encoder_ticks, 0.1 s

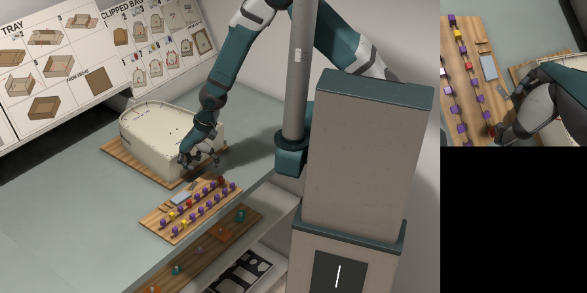R joints -95 41 118 6 -4, 11 435 881, 8 -37 -93, -14 92 -37, 39, tips 15 8 119, 15 81 115, 6 44 74. Torso joints 717. Base. Camera -1245 -62 1979, 75 27 -60, 34 -94 1
970,2509,3396,2116,1999,39,15,8,119,15,81,115,6,44,74,717,0,0,2048

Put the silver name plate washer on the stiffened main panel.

964,2545,3476,1810,1987,26,16,18,106,17,71,107,6,44,74,717,0,0,2048
